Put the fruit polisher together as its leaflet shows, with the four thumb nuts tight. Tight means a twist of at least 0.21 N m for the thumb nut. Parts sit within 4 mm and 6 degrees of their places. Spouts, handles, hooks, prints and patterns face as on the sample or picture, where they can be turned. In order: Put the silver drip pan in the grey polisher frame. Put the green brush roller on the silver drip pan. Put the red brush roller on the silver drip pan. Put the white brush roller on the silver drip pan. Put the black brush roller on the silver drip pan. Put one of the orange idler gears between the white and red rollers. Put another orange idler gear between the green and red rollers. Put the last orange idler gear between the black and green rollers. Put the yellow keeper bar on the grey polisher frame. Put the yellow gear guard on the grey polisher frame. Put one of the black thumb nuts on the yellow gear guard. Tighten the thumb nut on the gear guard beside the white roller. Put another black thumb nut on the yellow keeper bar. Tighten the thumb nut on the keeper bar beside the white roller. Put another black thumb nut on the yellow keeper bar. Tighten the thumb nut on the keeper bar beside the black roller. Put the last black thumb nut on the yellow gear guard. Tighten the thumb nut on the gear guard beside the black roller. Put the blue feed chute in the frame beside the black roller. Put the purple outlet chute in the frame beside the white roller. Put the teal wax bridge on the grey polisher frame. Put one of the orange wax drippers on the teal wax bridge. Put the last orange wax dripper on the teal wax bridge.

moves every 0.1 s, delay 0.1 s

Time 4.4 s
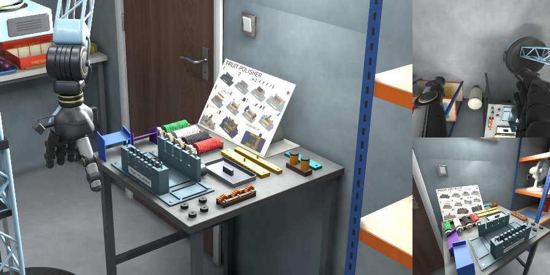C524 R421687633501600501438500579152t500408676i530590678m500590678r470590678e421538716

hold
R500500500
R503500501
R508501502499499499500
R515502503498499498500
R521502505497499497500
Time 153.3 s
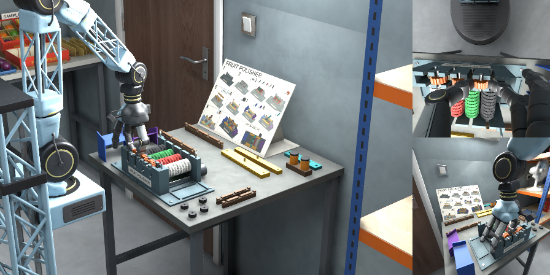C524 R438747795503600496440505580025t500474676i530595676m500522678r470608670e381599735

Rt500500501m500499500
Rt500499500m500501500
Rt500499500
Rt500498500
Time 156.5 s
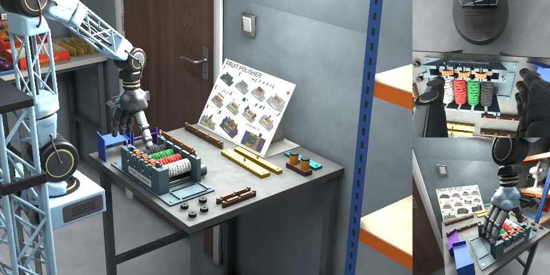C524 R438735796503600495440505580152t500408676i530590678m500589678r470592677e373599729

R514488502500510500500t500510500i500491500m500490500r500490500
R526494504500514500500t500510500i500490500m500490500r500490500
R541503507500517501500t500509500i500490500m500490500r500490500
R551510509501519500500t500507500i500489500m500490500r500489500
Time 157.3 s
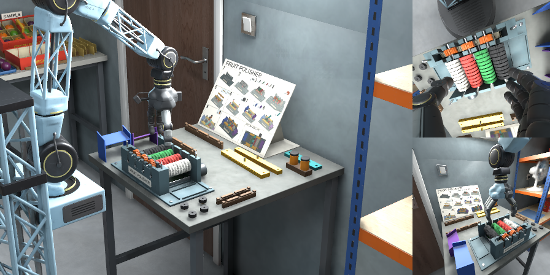C524 R466736801500600496478504598114t500427677i530565678m500565678r470565678e396600742

R565517511501523499500t500509500i500489500m500489500r500489500
R565517511501523498500t500509500i500489500m500488500r500489500
R565517512501522498500t500510500i500489500m500488500r500488500
R565517512501522498500t500510500i500488500m500488500r500488500
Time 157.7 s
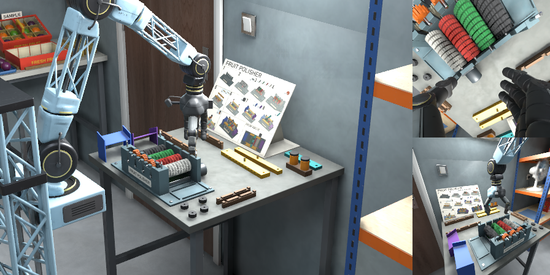C524 R492743806498600497510503599092t500436676i530552678m500551678r470552678e418606753

R565517512501523499500t500511500i500488500m500489500r500488500
R565517511501523498500t500510500i500488500m500489500r500488500
R565516511501523498500t500510500i500488500m500488500r500488500
R565517512501522498500t500510500i500494500m500494500r500494500
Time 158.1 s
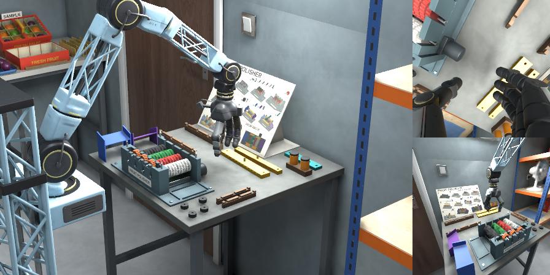C524 R518750811498600498541503591067t500447676i530538679m500538678r470538678e438617762

R563517512501522498500t500511500i500494500m500495500r500495500
R558516511500521498500t500512500i500496500m500496500r500496500
R547513509500520498500t500512500
R537512508501516498500t500504500m500499500r500499500
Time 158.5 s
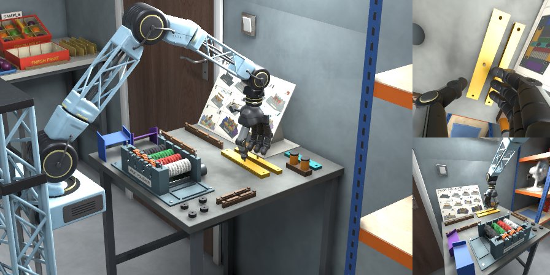C524 R543757816498600499567502574047t500459676i530529679m500530678r470530678e455632771

R525510505501511498500t500503499i500497499m500497499r500497499
R518509504501506498500t500502500i500499500m500499500r500499500
R510507502t500506500
R505505501500501499500t500505500m500501500
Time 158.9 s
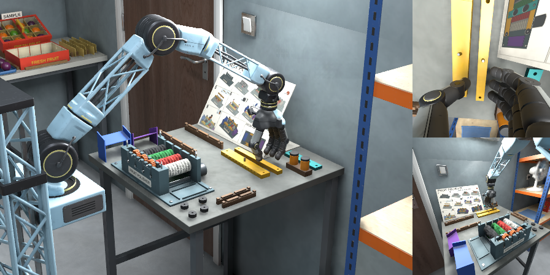C524 R555762818499600500579501561038t500465676i530527678m500527678r470527678e462640775

R501502500t500502500i500499500m500499500r500499500
Rt500502500i500500499m500501500r500501500
hold
Ri500501500m500501500r500501500
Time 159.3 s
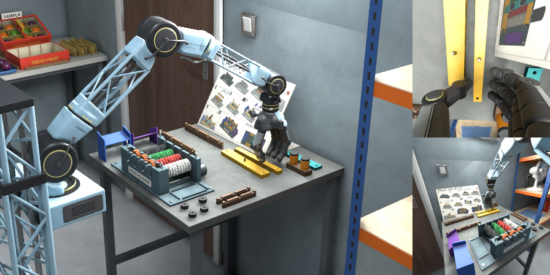C524 R556763818500600500580500561035t500469676i530527678m500527678r470527678e463641776

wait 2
R500501500
R499503500500501500500
R499506500
R498506500
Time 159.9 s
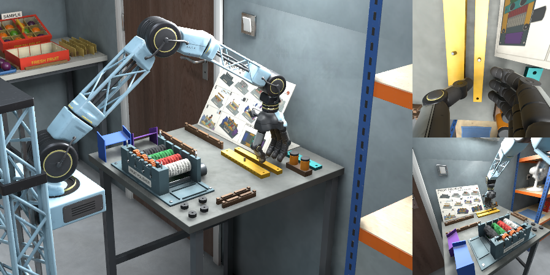C524 R556763818500600500580500560034t500470676i530528678m500528678r470528678e463641776

R498506500
R499506501
R500506500
R500506500
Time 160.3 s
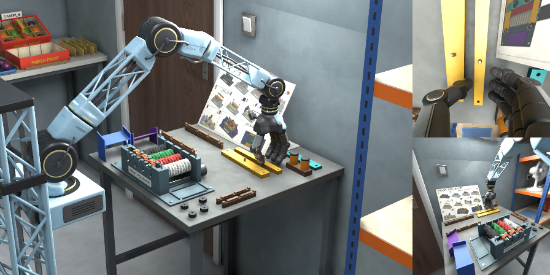C524 R556766818500600500580500560034t500470676i530528678m500528678r470528678e463642776

R500506500
R500506500
R500506500
R500505500
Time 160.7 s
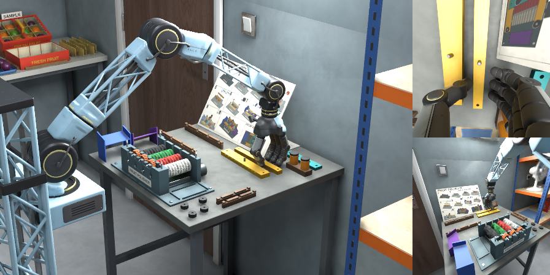C524 R556769819500600500580500560034t500470676i530528678m500528678r470528678e464643777

R500500500
hold
hold
hold
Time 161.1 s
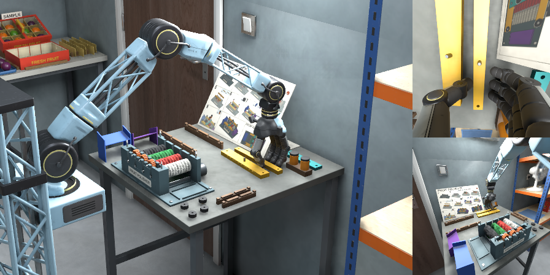C524 R556769819500600500580500560034t500470676i530527678m500528678r470528678e464643777

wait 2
Rt500501500i500499500m500499500r500499500
Rt500505500i500496500m500496500r500495500
Ri500495500m500495500
Rt500501500i500495500m500495500r500495500
Rt500499500i500495500m500495500r500495500
Ri500495500m500495500r500495500
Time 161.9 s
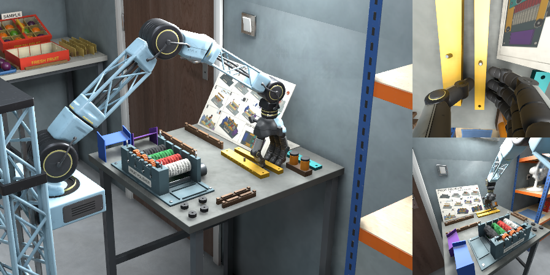C524 R556769819500600500580500560026t500473676i530523678m500523678r470523678e464643777

Ri500495500m500495500r500495500
Ri500495500m500495500r500494500
Ri500495500m500495500r500500499
Ri500495500m500495500r500501500
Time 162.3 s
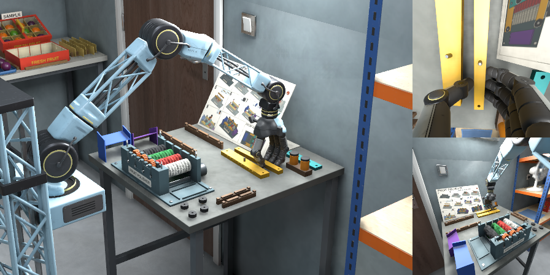C524 R556769819500600500580500560023t500472676i530518678m500518678r470518679e464643777

Rt500503499i500499499m500499499r500498499
Rt500511496i500497498m500496498r500493498
Rt500518494i500494497m500493497r500490497
Rt500520493i500491497m500491497r500490497
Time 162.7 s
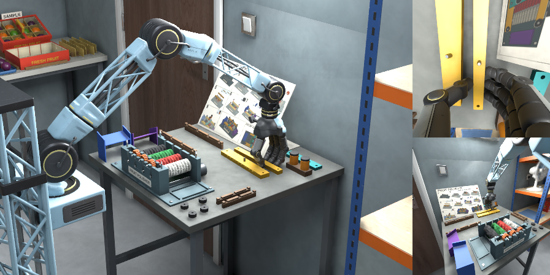C524 R556769819500600500580500560021t500472676i530516678m500516678r470517678e464643777

R500499500r500490497
R500494500
R499486500m500490496
R492477498
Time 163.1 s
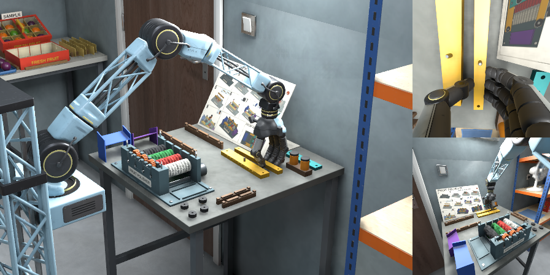C524 R556769819500600500580500560019t500474675i530516678m500516678r470516678e464643777

R482471496
R466471492
R451473489
R441475486
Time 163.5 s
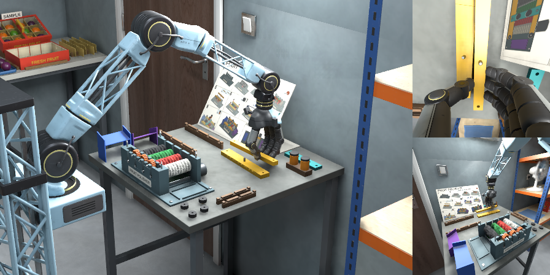C524 R549759817501600500580500560018t500474675i530516678m500516678r470516678e457635774

R438475485501501501500
R437475485
R437474486
R437474486
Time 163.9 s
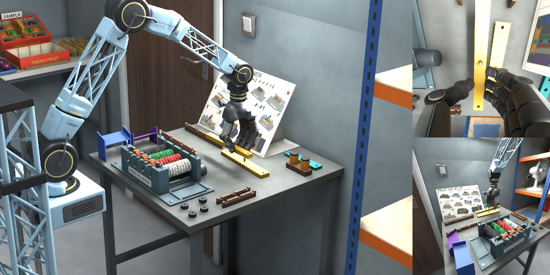C524 R525749811501600500580499560018t500474675i530516678m500516678r470516678e437618766

R439475486
R445478487
R453481489
R466486492
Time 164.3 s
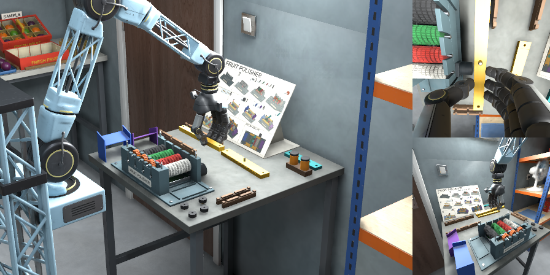C524 R500740805501600500580499560018t500474675i530516678m500516678r470516678e417607755

R477489495
R487493497
R492496498
R496498499i500490496
